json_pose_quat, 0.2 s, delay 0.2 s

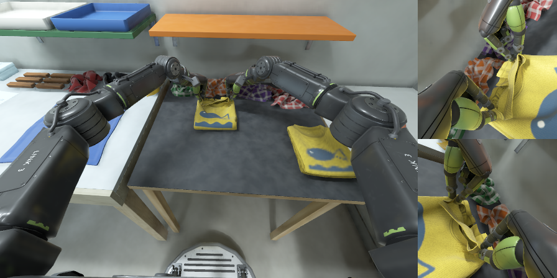R 704 -80 60, 12 11 -99, 76 63 16, 0, tips 14 39 125, 17 52 126, 6 45 63, -10 43 56, -22 42 51. L 701 43 57, 12 -11 -99, -75 64 -16, 0, tips 14 -38 126, 17 -53 126, 6 -45 63, -10 -43 56, -22 -42 51. Base. Camera 103 1 470, 66 1 -75, 2 -100 0
{"right": {"position": [0.704, -0.080, 0.060], "rotation": [0.031, 0.424, 0.902, 0.076], "gripper": 0.000, "thumb": [0.014, 0.039, 0.125], "index": [0.017, 0.052, 0.126], "middle": [0.006, 0.045, 0.063], "ring": [-0.010, 0.043, 0.056], "little": [-0.022, 0.042, 0.051]}, "left": {"position": [0.701, 0.043, 0.057], "rotation": [0.031, -0.418, 0.905, -0.073], "gripper": 0.000, "thumb": [0.014, -0.038, 0.126], "index": [0.017, -0.053, 0.126], "middle": [0.006, -0.045, 0.063], "ring": [-0.010, -0.043, 0.056], "little": [-0.022, -0.042, 0.051]}, "base": [0.000, 0.000, 0.000]}

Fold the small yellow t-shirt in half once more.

{"right": {"position": [0.714, -0.079, 0.046], "rotation": [0.035, 0.435, 0.896, 0.081], "thumb": [0.017, 0.056, 0.119], "index": [0.020, 0.035, 0.119], "ring": [-0.010, 0.042, 0.056], "little": [-0.021, 0.042, 0.051]}, "left": {"position": [0.711, 0.044, 0.044], "rotation": [0.035, -0.426, 0.901, -0.074], "thumb": [0.016, -0.058, 0.118], "index": [0.020, -0.035, 0.119], "middle": [0.007, -0.044, 0.063], "ring": [-0.011, -0.043, 0.056], "little": [-0.021, -0.041, 0.052]}}
